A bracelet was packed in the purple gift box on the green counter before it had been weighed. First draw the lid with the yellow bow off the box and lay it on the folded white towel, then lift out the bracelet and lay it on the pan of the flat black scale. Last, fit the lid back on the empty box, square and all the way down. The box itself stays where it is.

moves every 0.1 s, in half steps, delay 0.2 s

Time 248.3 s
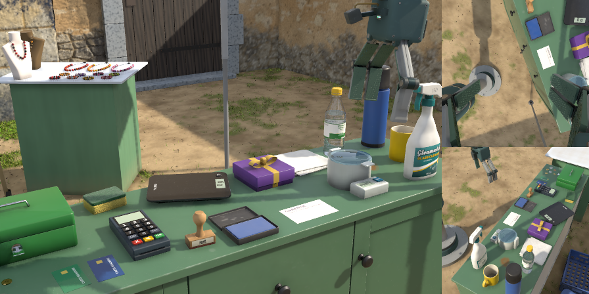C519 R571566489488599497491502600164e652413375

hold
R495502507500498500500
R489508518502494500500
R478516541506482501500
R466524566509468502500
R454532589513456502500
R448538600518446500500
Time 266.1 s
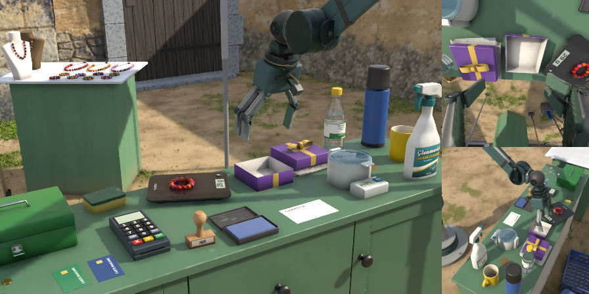C519 R529608594484595526414499449146e607454457

R589516539506504501500
R571522531506504501500
R541526521
R516520507
R504510501
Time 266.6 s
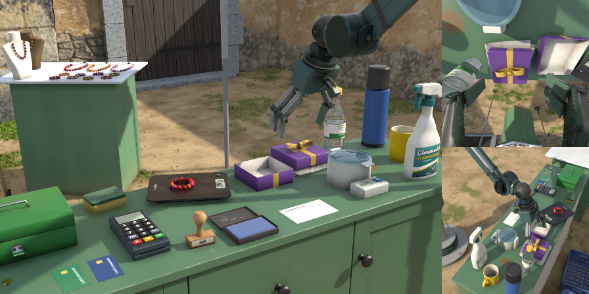C519 R553611605482593531412499452146e618454461

R502502500
hold
hold
hold
R498512502
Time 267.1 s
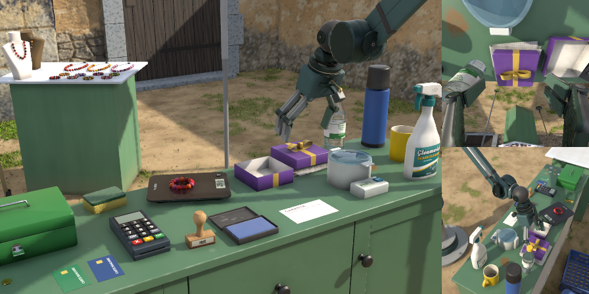C519 R556614606483593532412500452146e618455463

R497528505
R496546509
R496556509
R495554507
R497542505
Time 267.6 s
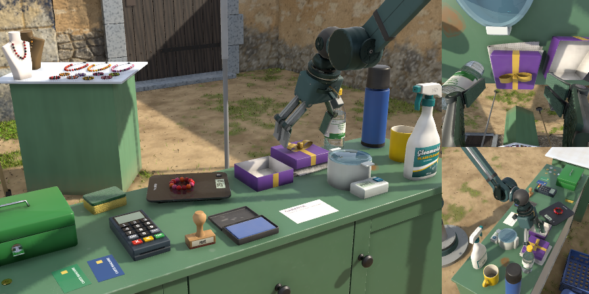C519 R555620607483593532412500452146e617458466

R499530504
R499524504
R498512502
hold
R500500500
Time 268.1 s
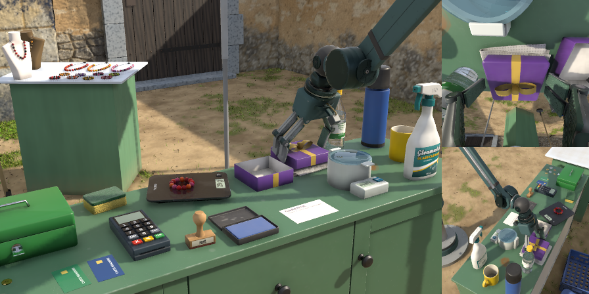C519 R554631609483593532412500452146e614465471

R500500500500500500479
hold
hold
hold
hold
hold
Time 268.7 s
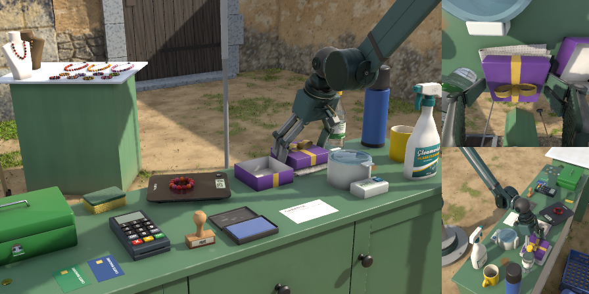C519 R554632609483593532412500452136e614465471

hold
R500500500500500500495
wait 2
R500486500
R498468498
R488446490496500501500
R473434479494500503500
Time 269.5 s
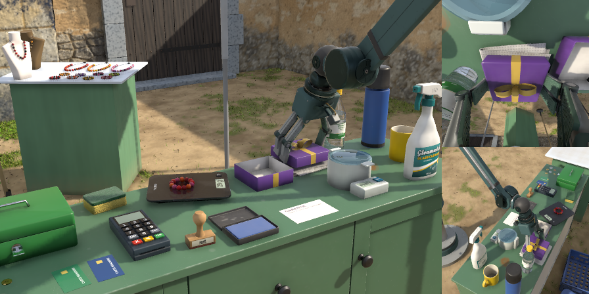C519 R554629609483593532412500452128e614464471

R449446459494500503500
R428474443494498503500
R416490435494498501500
R416492435494500503500
R421496438493500504500
